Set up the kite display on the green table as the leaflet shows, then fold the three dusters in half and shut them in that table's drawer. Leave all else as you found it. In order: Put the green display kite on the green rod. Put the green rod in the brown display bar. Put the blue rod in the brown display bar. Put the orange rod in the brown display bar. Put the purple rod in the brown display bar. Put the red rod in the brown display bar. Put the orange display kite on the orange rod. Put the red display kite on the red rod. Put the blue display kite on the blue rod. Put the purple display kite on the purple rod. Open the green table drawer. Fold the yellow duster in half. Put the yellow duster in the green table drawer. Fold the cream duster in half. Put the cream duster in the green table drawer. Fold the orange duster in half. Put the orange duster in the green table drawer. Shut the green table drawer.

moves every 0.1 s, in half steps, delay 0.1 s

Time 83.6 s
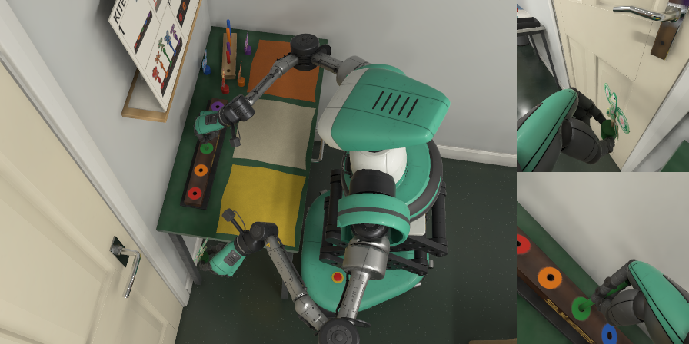C563 R449859463488599509401488497000t516547621i524550626m505545621r490543556l478542550e529829528 L455852360446579529548500588011t515471624i515435625m506455562r490457556l478458551e540812299

R496508498t504526485
Rt504527484m499490494
R498510497
R498512497
hold
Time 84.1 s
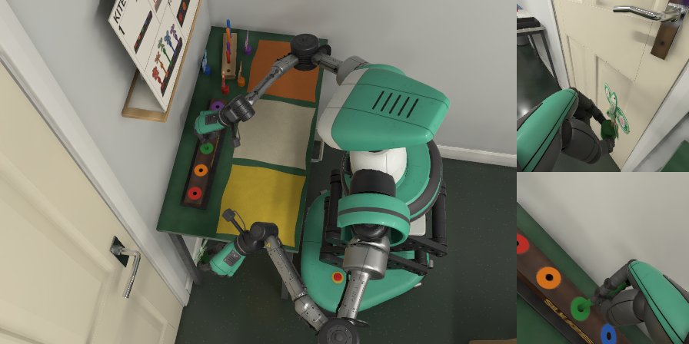C563 R448859464487599510401488497000t516547621i525548625m505545621r490543556l478542550e529829528 L455852360446579529548500588011t515471624i515435625m506455562r490457556l478458551e540812299

R498514497
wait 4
R498510497t502515493i496491496m500495497
R498508497t500501500i500499500m500499500
R497504495t500499500i500501500m500501500
R499502494t499499500i499501500m500501500
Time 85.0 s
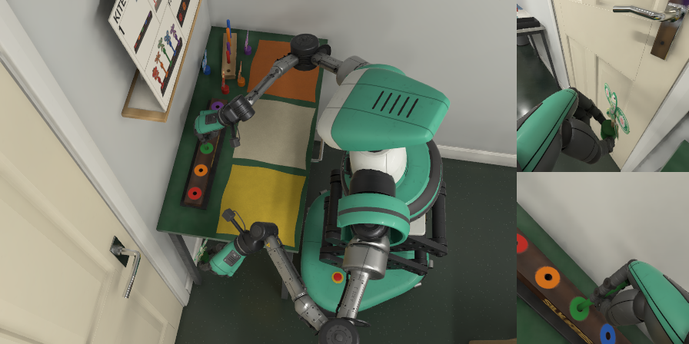C563 R448859464487599510401488497000t517546622i527550626m506545622r490543556l478542550e529829528 L455852361446579529548500588011t515471624i515435625m506455562r490457556l478458551e540812299

Rt499498499i499502500m500503500
Rt499498500i499504501m500504501
Rt499489501i498512499m500514502r500499504l500499503
Rt498482503i497520497m501519503
Rt499481503i497528497m501526503r500498507l501498506
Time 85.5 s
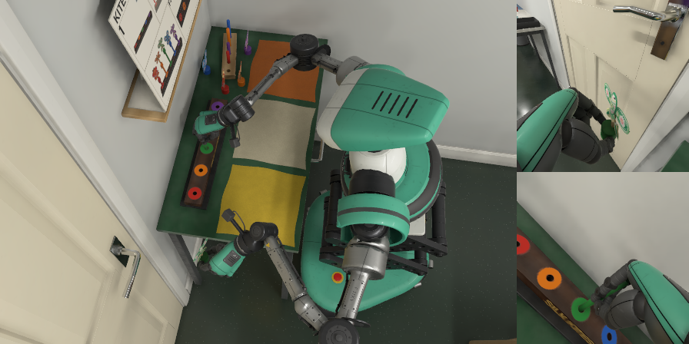C563 R448859463488599509401488497000t516539622i524552625m505553622r490542558l478541552e529829527 L455852360446579529548500588011t515471624i515435625m506455562r490457556l478458551e540812298

Ri498528498m502525503l501499503
Ri496522499m502522502r500500504
Ri496511500m503511501r500500502l500500502
Ri501493503m500495501r500500502
Ri502488504m500489501
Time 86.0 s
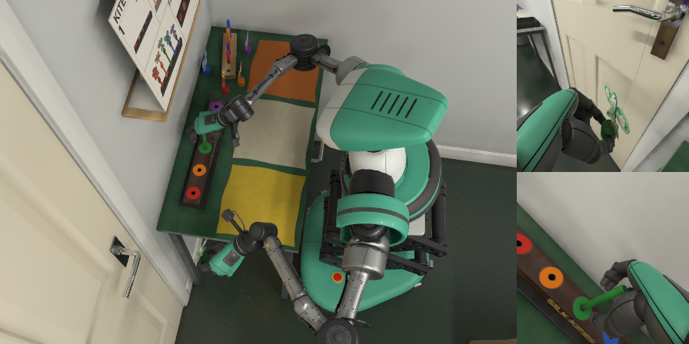C563 R448860463488599509401488497044t515524625i521583622m507582625r490541564l479540556e529829528 L454852360446579529548500588011t515471624i515435625m506455562r490457556l478458551e540812298

Ri502488502m499490500r500500502l500500502
hold
R500498500m500498500
R502492499m500499500
R501484497
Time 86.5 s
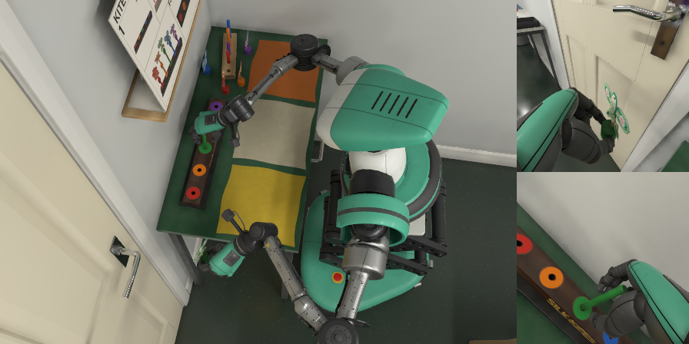C563 R448859463487599509401488497032t515524625i523570625m506570625r490541566l478539559e529829528 L455852360446579529548500588011t515471624i515435625m506455562r490457556l478458551e540812299

R501474497r500499500
R501466497
R501462497
R501462497499500498500
R499462498497500495500
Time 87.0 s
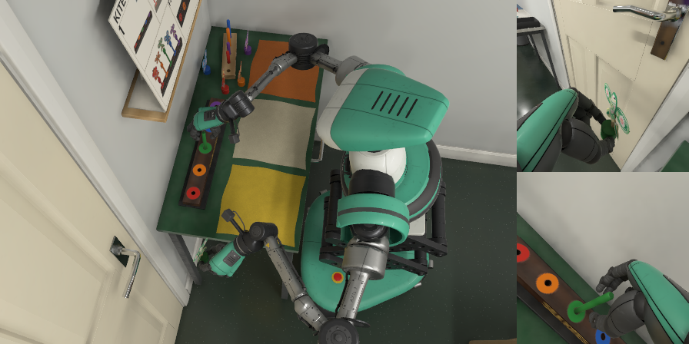C563 R448852462487599509401488497032t515524625i523570625m506570625r490540566l478539559e528827527 L455852360446579529548500588011t515471624i515435625m506455562r490457556l478458551e540812299

R499462498494500490500
R499464498492498486500e489478493
R499464498492498486500e489476493
R499470498493500488500
R499478498495500491500
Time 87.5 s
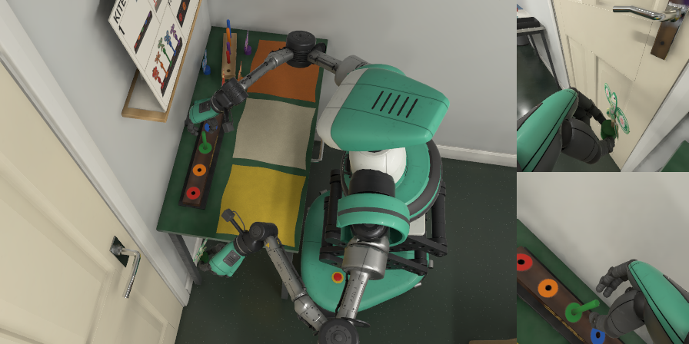C563 R448842462497600502400497497032t515524625i523570625m506570625r490540566l478539559e525822525 L455852360446579529548500588011t515471624i515435625m506455562r490457556l478458551e540812299

R500488500497500495500
R500496500
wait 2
Rt500503500i500499501m500497500
Rt500505500i500497501m500495500
Rt500505500i500496500m500495500
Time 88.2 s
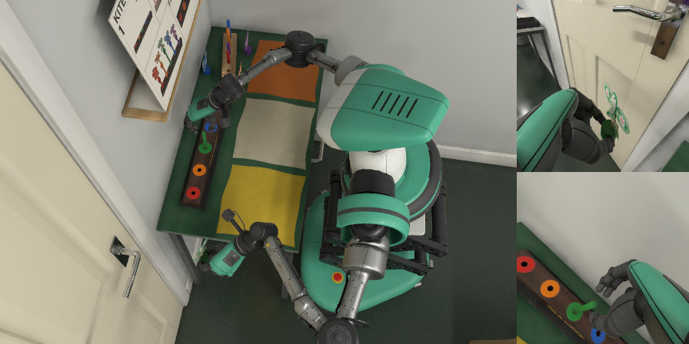C563 R448840462501600500400501497031t515524625i523570625m506570625r490540566l478539559e524821524 L455852360446579529548500588011t515471624i515435625m506455562r490457556l478458551e540812299

Rt500505500i500493500m500495500
Rt500505500i500494500m500495500
Ri500494500m500495500
Rt500505500i500493500m500495500
Rt500505500i500494500m500495500
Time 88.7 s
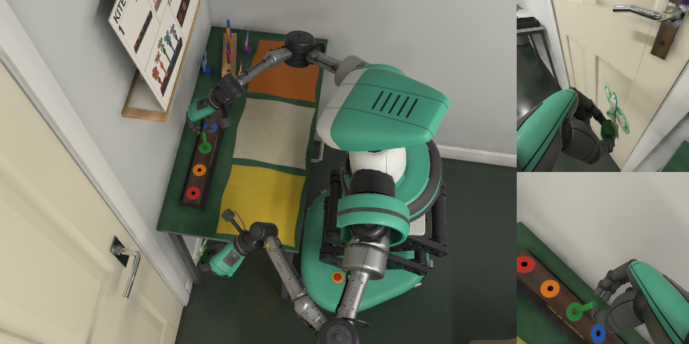C563 R448840462500600500400500497015t515532625i523562626m506561625r490540566l478539559e524821524 L455852360446579529548500588011t515471624i515435625m506455562r490457556l478458551e540812299

Rt499505500i500494500m500495500
Rt499505500i500493500m500495500
Rt500505500m500494500
Rt500505500i500496499
Rt500504499i500496499m500497499l501500500
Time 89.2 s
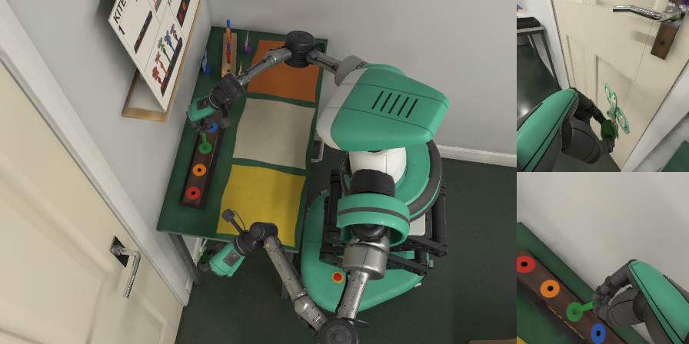C563 R448840462500600500400500497000t515539625i524553626m506553626r490540566l478539559e524821524 L455852360446579529548500588011t515471624i515435625m506455562r490457556l478458551e540812299

Rt501509497i499495498m500496498r500501498l501500499
Rt501513495i498493497m499494497r500500497l501500497
Rt501506498i499497499m500497499r500500497
Rt501503499i499498499m500499499r500500497l500500498
Rr500500497l500500498
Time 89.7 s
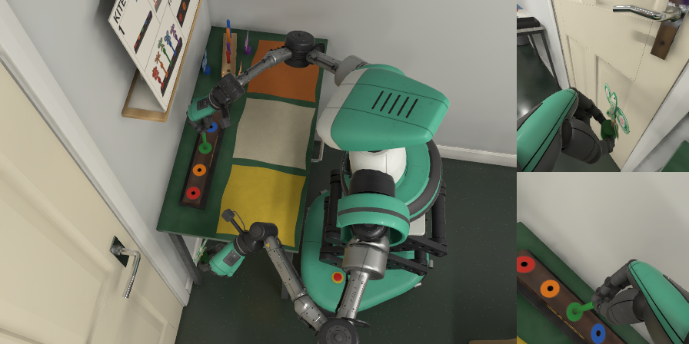C563 R448840462500600500400500497000t515543624i524550626m506551625r490540563l479540557e524821524 L455852360446579529548500588011t515471624i515435625m506455562r490457556l478458551e540812299

R500502500i499498499r500501498l500501498
R500504500
R498506501
R498504501
R500504500
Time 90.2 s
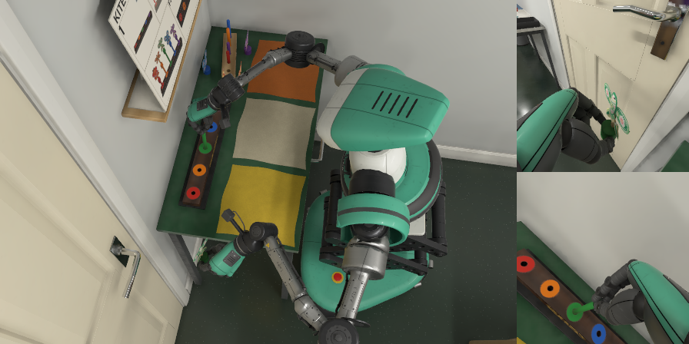C563 R448841462500600500400500497000t515542624i523551625m506551625r491541561l479541555e524821524 L455852360446579529548500588011t515471624i515435625m506455562r490457556l478458551e540812299

R500504500
R500506500
R500506500
R500506500
R500504500
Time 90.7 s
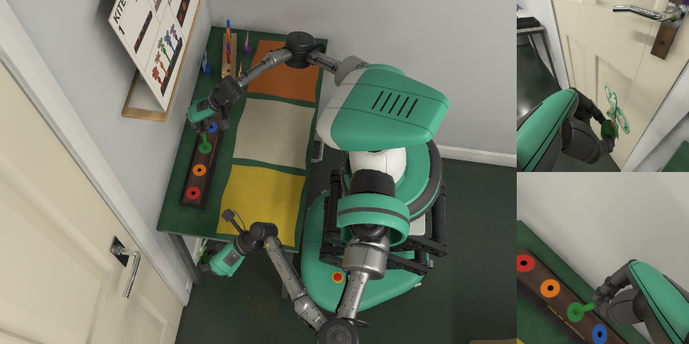C563 R447843462500600500400500497000t515542624i523551625m506551625r491541561l479541555e524822524 L455852360446579529548500588011t515471624i515435625m506455562r490457556l478458551e540812299

R502504499t501506498i499496499m500497499
R502506499t501511496i499494498m499495498r499501499
R500498500t501512495i498493497m499494497r499501498l500500498
Rt501513495r500500497
Rr500501497l500501498
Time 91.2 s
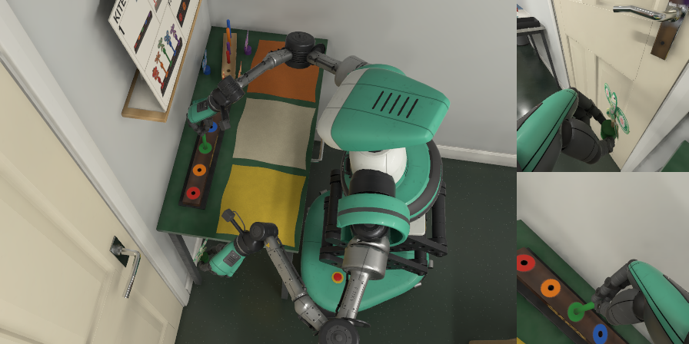C563 R447843462500600500400500497000t515544623i524550625m506550625r490541560l478541554e524822524 L455852360446579529548500588011t515471624i515435625m506455562r490457556l478458551e540812299

R500500500l500501498
Rr500501498
Rr500501498
Rt502513495i498493497m500494497
R499500503t501504499i499497499m500498499r500501498l500501498
R498502504r500500501l501500500
R496504505t501507497i499495498m500497498
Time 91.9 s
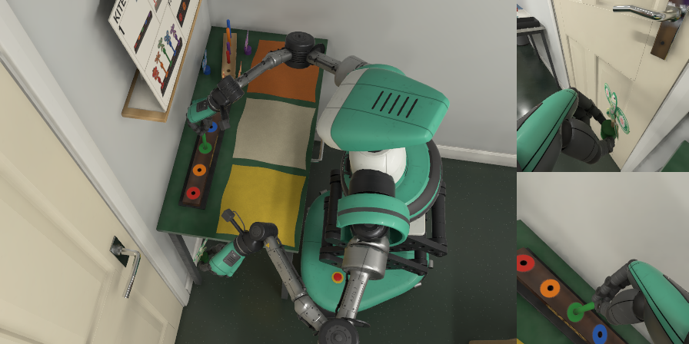C563 R447843462500600500400500497000t515544624i523550625m506550625r490543556l478542551e524822524 L455852360446579529548500588011t515471624i515435625m506455562r490457556l478458551e540812299

R496504505t501506498i499494498m500497499
R496504505l500499501
R496504505r500499501l500499502
R496504505r500499502
R496504505r500499502l500499502
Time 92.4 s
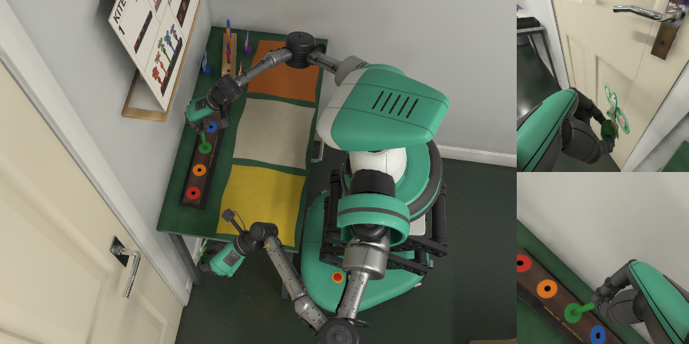C563 R446843463500600500400500497000t515543624i524550625m506550625r490542558l478541552e524822524 L455852360446579529548500588011t515471624i515435625m506455562r490457556l478458551e540812299

Rr500500502
Rl501500502
Rr500500501
hold
Rr500499501
R498510504
R499514506
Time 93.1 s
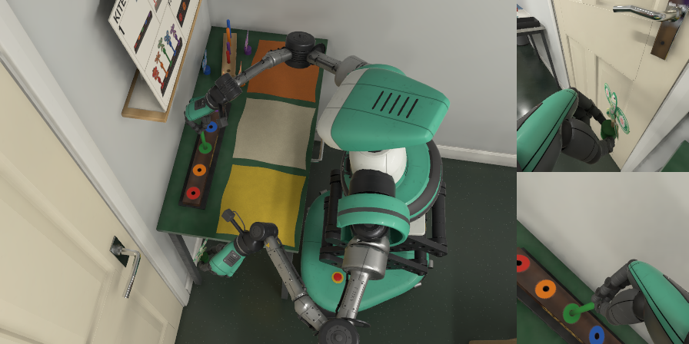C563 R446843464500600500400500497000t515543624i524550625m506550625r490541561l479540555e524822524 L455852360446579529548500588011t515471624i515435625m506455562r490457556l478458551e540812299

R499518503
R498520501
R498520501t501506498i499494498m500497498
R499522503t501507498m500496498r499501499
Rt501508497i498493497l500500499
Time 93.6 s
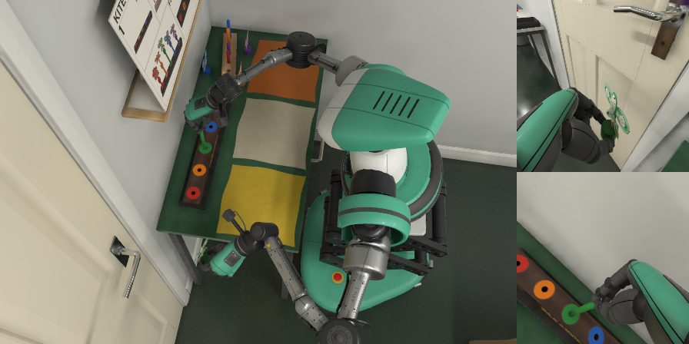C563 R445843464499600500400499497000t515544623i525550626m506551625r490541561l479540555e524822525 L455852360446578529548500588011t515471624i515435625m506455562r490457556l478458551e540812299

R501524502t501509497i497493497m499495497r500501498
Rt501510496i497493497m499494497l500500498
Rt502510496i497492497r500501498
Rt502511496i497491497m500493497
Rt502512495m500493496r500501498l500501499
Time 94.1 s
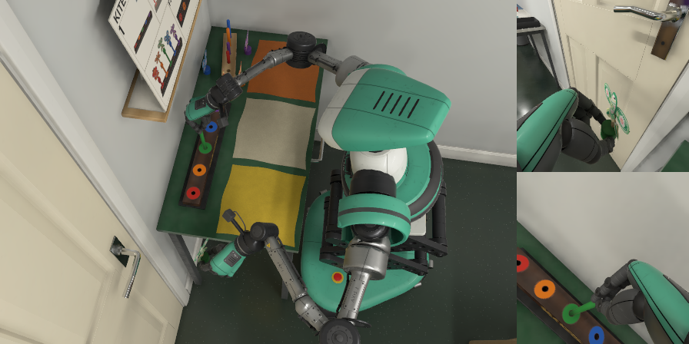C563 R446843464499600500400499497000t515546623i524550626m506551625r490542558l479541553e524822525 L455852360446578529548500588011t515471624i515435625m506455562r490457556l478458551e540812299

Rt502513495i497490496m500492496l500501499
Rl500501498
Rr500500499
Ri496493497
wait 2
R497506502i497492497
R498510501
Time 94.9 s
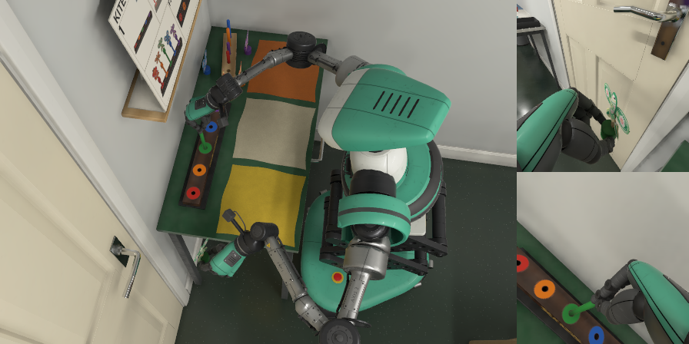C563 R446843464499600500400499497000t515546623i524548625m506551625r490543556l478542551e524822525 L455852360445578529548500588011t515471624i515435625m506455562r490457556l478458551e540812299

R498506501
R501502502
R500500500
Rt501507498i498498499m499495498
Rt501506498r499500501l501499501
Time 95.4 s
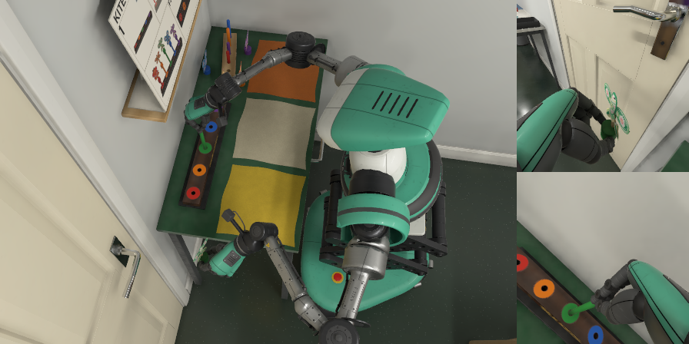C563 R445843464500600500400500497000t515545623i524548625m507551625r490543556l478542551e524822524 L455852360446579529548500588011t515471624i515435625m506455562r490457556l478458551e540812299

Rl501499502
Ri499500500r500499502
R500498500t502502499i501504501m500501499r500499502
R500496500t501491501i501511501m501510500r500499504l500500502
R500496500t501483501i502516500m501517501l500499505
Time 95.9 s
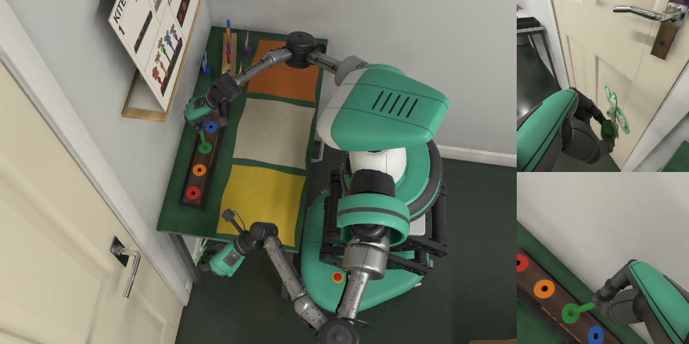C563 R445843464500600500400500497000t514544624i523550625m506551625r490542558l479541553e524822524 L455852360446579529548500588011t515471624i515435625m506455562r490457556l478458551e540812299

Rt500483501i500510499m500514500l500499504
Ri500510499m500508500r500500502
Rr500500502l500500502
Rr500500502
Rr500500502
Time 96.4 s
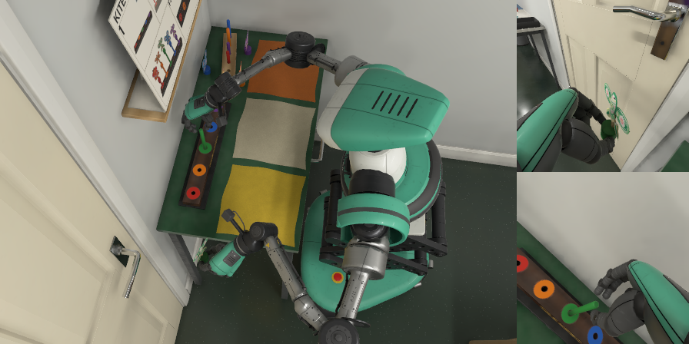C563 R445842464500600500400500497025t515527624i524565625m506567625r490541563l478540557e524822524 L455852360446579529548500588011t515471624i515435625m506455562r490457556l478458551e540812299

Rr500500502l501500501
hold
Rr500499501
Rr500499501
Rl500499500
R500506500
R502514499
R502522499
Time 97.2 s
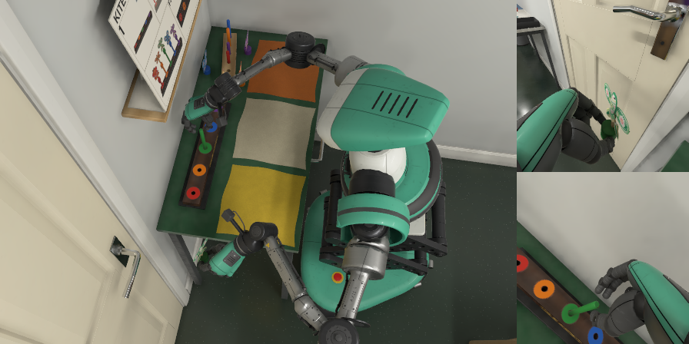C563 R445843464500600500400500497026t515526624i524567625m506567625r490540566l478539559e524822524 L455852360446579529548500588011t515471624i515435625m506455562r490457556l478458551e540812299

R502526499
R502526499
R502520499
hold
hold
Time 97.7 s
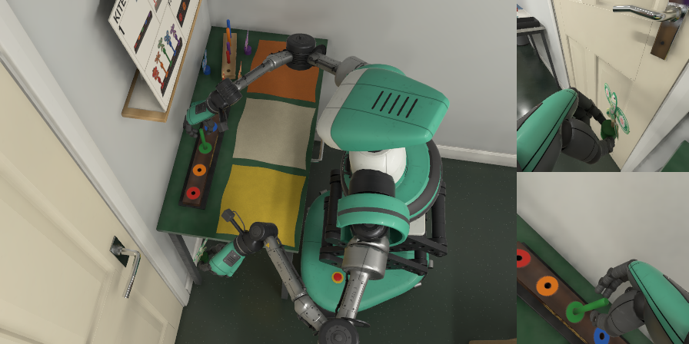C563 R446849464501600500400501497026t515526624i524567625m506567625r490540566l478539559e525825525 L455852360446579529548500588011t515471624i515435625m506455562r490457556l478458551e540812299

hold
Rt500505500i500496500m500495500
hold
Rt500505500i500496500m500495500
Rt500504500i500496500m500495500
Rt500504500i500496500m500495500
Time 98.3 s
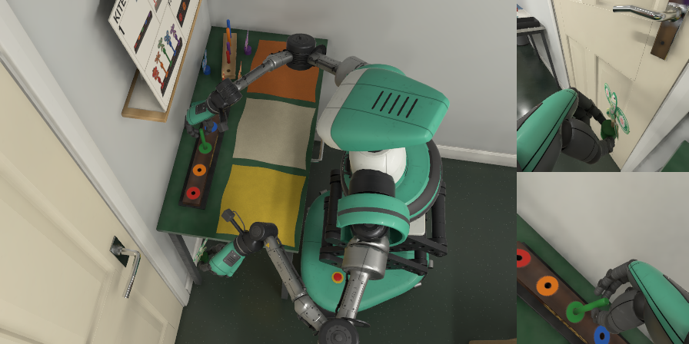C563 R446849464500600500400500497016t515531624i524563625m506562625r490540566l478539559e525825525 L455852360446579529548500588011t515471624i515435625m506455562r490457556l478458551e540812299

Rt500504500i500496500m500495500
Rt500505500i500496500m500495500
Rt500505500i500496500m500494500
Rt500500499i500495500m500500499
Rt500499499i500495500m500500499
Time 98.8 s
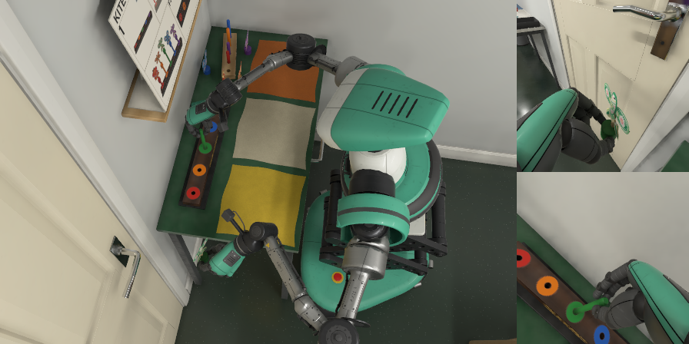C563 R446849464500600500400500497006t515535625i524556625m507556627r490540566l478539559e525825525 L455852360446579529548500588011t515471624i515435625m506455562r490457556l478458551e540812299

Ri499495500
Rt500505499i499500499m500497499
Rt501510498i499499499m500495498r500500498l501501499
Rt501511498m499495498r500500497l501500497
Rt501509498i499498499
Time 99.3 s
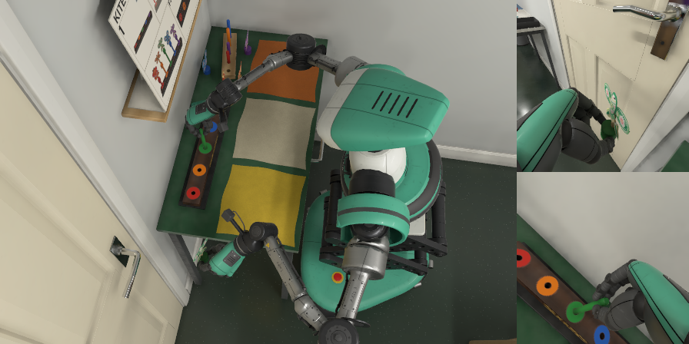C563 R446849464500600500400500497004t515536624i524554625m507557625r490540565l479539559e525825525 L455852360446579529548500588011t515471624i515435625m506455562r490457556l478458551e540812299

Rt500507498i499497499m499494498r500500497l501500497
Rr500500497
Rl501501498
Rt499507498r500500497l500500498
hold
R502498499r500501497l500500498
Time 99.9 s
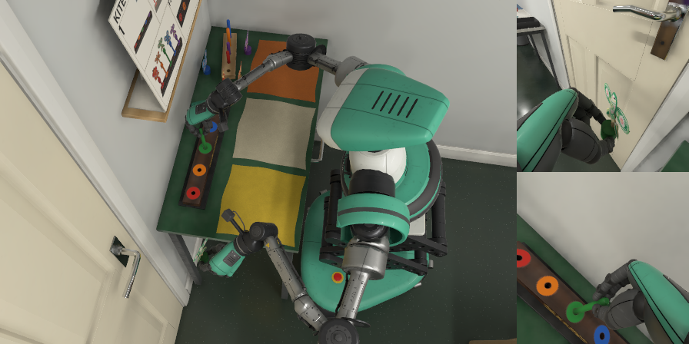C563 R446849464500600500400500497003t516537624i523554625m506556626r490540560l479540554e525825525 L455852360446579529548500588011t515471624i515435625m506455562r490457556l478458551e540812299

hold
R500496500
R500496500r500501499l500501499
R500496500
R500496500
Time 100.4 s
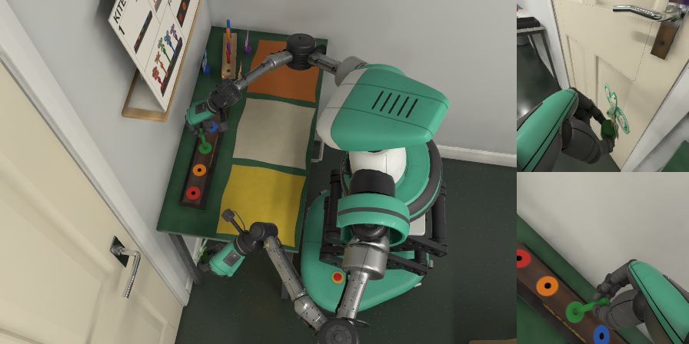C563 R446848464500600500400500497003t515537624i523553625m506556626r490541558l479540552e525825525 L455852360446579529548500588011t515471624i515435625m506455562r490457556l478458551e540812299

R500496500r499501499l500501499
R500496500
R502496499
hold
R500498500
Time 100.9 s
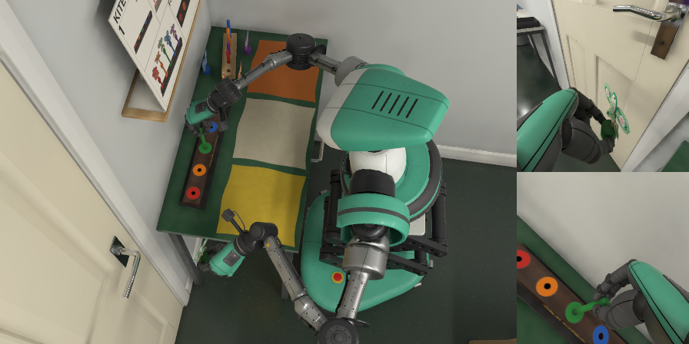C563 R446848464500600500400500497003t515537624i523553625m506556626r490542556l478541551e525824525 L455852360446579529548500588011t515471624i515435625m506455562r490457556l478458551e540812299

hold
Rt498508497r500501499
hold
R502496499
R502494499
R500488500
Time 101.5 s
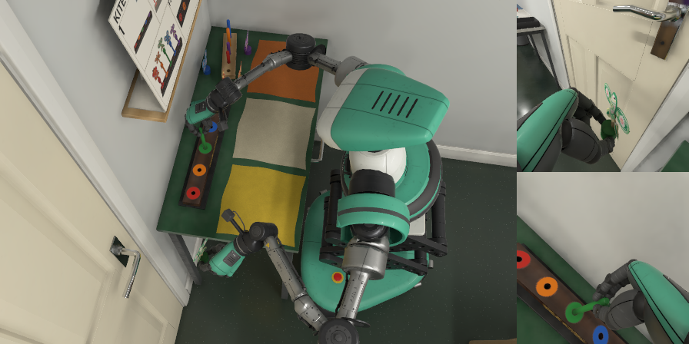C563 R446847464500600500400500497003t515537624i523553625m506556626r490543556l478541551e525824525 L455852360446579529548500588011t515471624i515435625m506455562r490457556l478458551e540812299

R500484500
R500480500
R501480502
R501482502
R500486500
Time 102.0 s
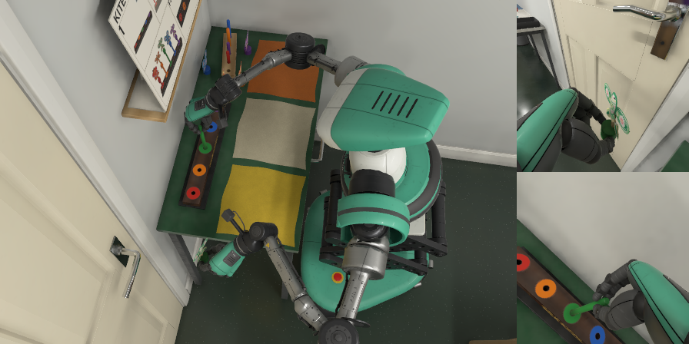C563 R446843464500600500400500497003t515537624i523553625m506556626r490543556l478541551e524823524 L455852360446579529548500588011t515471624i515435625m506455562r490457556l478458551e540812299

hold
R502496499
hold
hold
hold
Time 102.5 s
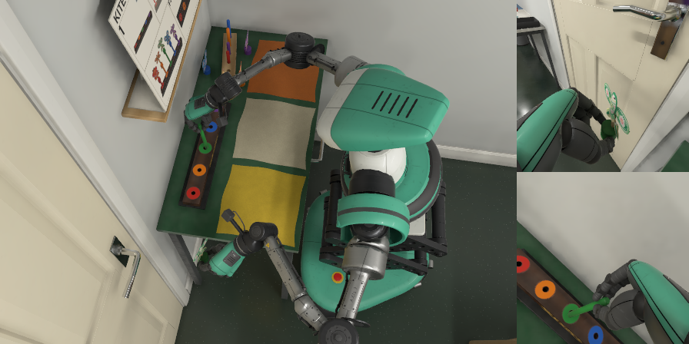C563 R446841463500600500400500497003t514537624i523553625m506557626r490543556l478541551e524822524 L455852360446579529548500588011t515471624i515435625m506455562r490457556l478458551e540812299

R500500500501500502500
R500500500502500503500
R502502499503500505500
R502502499505500509500
R502502499504500507500
R502502499503500505500
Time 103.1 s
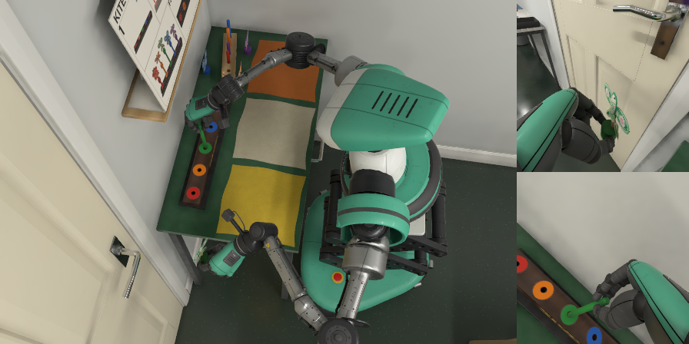C563 R446842464497600502400498497003t514537624i523553625m506557626r490543556l478541551e524822524 L455852360446579529548500588011t515471624i515435625m506455562r490457556l478458551e540812299

Rt499507498i500499499m500494497
hold
hold
R500500500
R501504502
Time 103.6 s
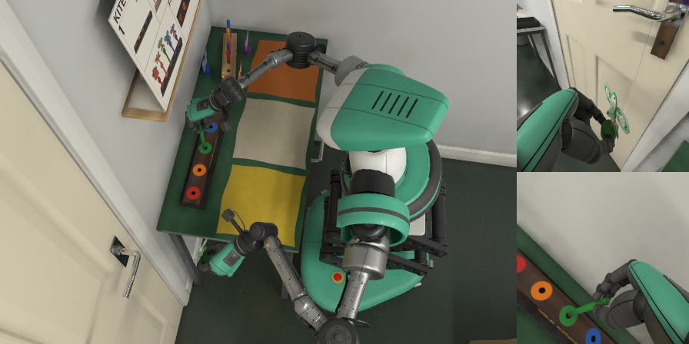C563 R446842463494600504400494497003t514537624i523553624m506556626r490543556l478541551e524823525 L455852360446579529548500588011t515471624i515435625m506455562r490457556l478458551e540812299

R501506502
R500506500
R500506500
R500508500
R501508502
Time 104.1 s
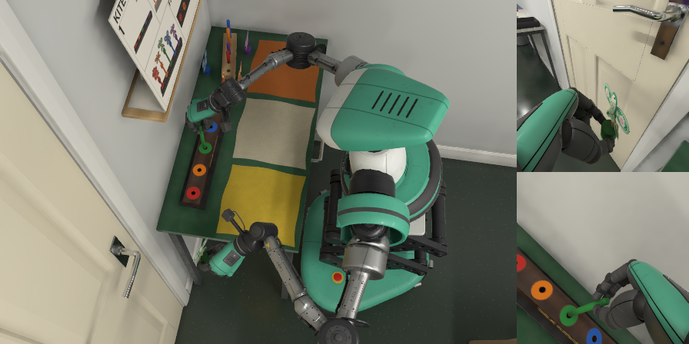C563 R446844463494600504400494497003t514537624i523553624m506556626r490543556l478541551e525823525 L455852360446579529548500588011t515471624i515435625m506455562r490457556l478458551e540812299

R500498500t499509497m500493497
hold
R500498500
hold
hold
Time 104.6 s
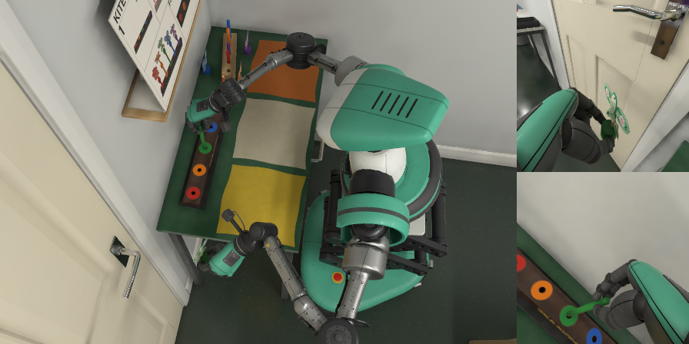C563 R445844463494600504400494497003t514537624i523553624m506556626r490543556l478541551e525823525 L455852360446579529548500588011t515471624i515435625m506455562r490457556l478458551e540812299

hold
R501498502t499507498i500499500
R500498504
R500498504
R500498504m500494497
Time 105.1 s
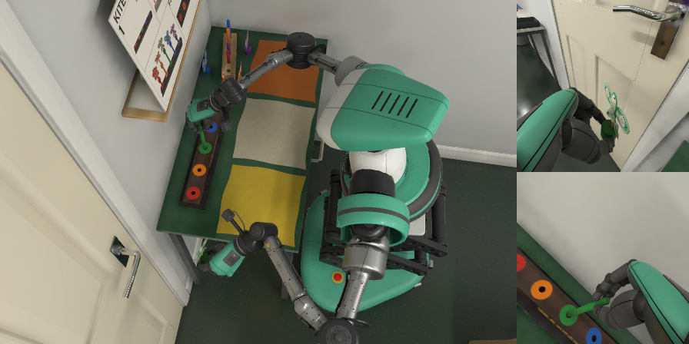C563 R446843464494600504400494497004t514536624i524553625m506556626r490543556l478541551e525823525 L455852360446579529548500588011t515471624i515435625m506455562r490457556l478458551e540812299

hold
hold
hold
R501498497t499506498i500501500r500500501l500500501
R502498496
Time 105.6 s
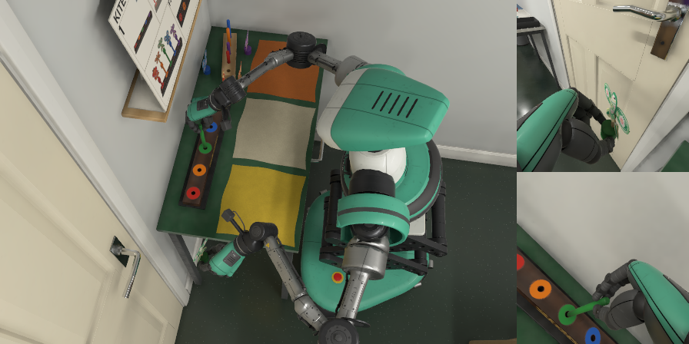C563 R446843464494600504400494497004t514536624i524553625m507556626r490543556l478541551e525823525 L455852360446579529548500588011t515471624i515435625m506455562r490457556l478458551e540812299

R502498496t499505498m499495497r500500502
Rt499505499m499495498l501499501
Ri500499500r500499502l501499502
Rt500504499m500496498
Rr500499502
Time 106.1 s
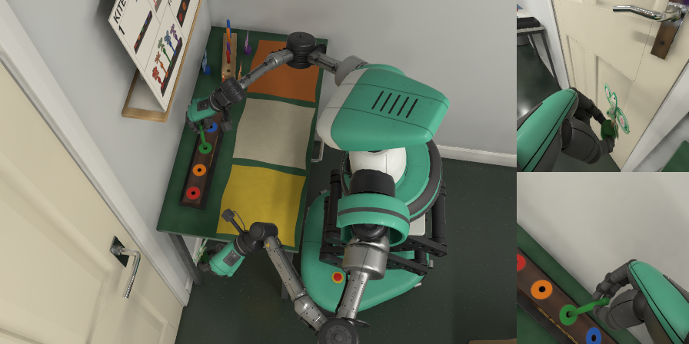C563 R446843464494600504400494497005t514536624i524554625m506556626r490542558l478541553e525823525 L455852360446579529548500588011t515471624i515435625m506455562r490457556l478458551e540812299

Rl500500501
hold
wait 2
R502500496
R504500495
R506500494
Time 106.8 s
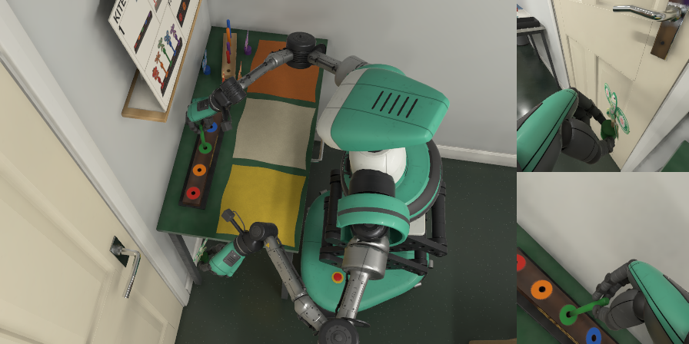C563 R446843464494600504400494497005t515536624i524554625m506556625r490541560l478540554e525823525 L455852360446579529548500588011t515471624i515435625m506455562r490457556l478458551e540812299

R504498495
hold
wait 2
R500500500
R500502500
R501504502
